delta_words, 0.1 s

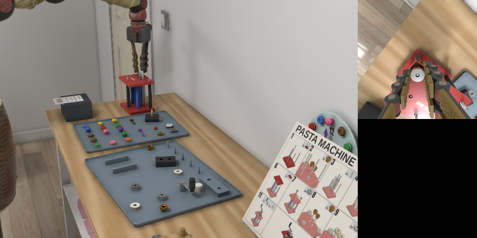R -175 582 2055, -1 100 -1, 90 0 -44, 22. Base. Camera 745, 0 37 93, 100 1 0

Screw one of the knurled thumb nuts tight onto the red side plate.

R right 0 tipaway 0 open 10 B500500500
